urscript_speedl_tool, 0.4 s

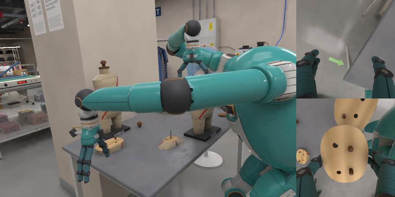R 199 162 914, 0 100 0, 94 0 -33, 101, tips 0 -60 146, 12 58 147, -12 58 147. L -208 379 613, -1 100 0, 31 0 95, 126, tips 0 75 146, 12 -74 146, -12 -74 147. Base. Camera 1195, -2 24 97, 100 7 0

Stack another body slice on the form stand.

speedl(in_tool([0.000, 0.000, 0.000, 0.00, 0.00, 0.00]), a=5) # right
rq_move(81) # right
set_thumb([0.000, 0.000, 0.000]) # right
set_index([0.000, 0.000, 0.000]) # right
set_middle([0.000, 0.000, 0.000]) # right
speedl(in_tool([0.000, 0.000, 0.000, 0.00, 0.00, 0.00]), a=5) # left
rq_move(0) # left
set_thumb([0.000, 0.000, 0.000]) # left
set_index([0.000, 0.000, 0.000]) # left
set_middle([0.000, 0.000, 0.000]) # left
set_base([0.000, 0.000, -0.260])
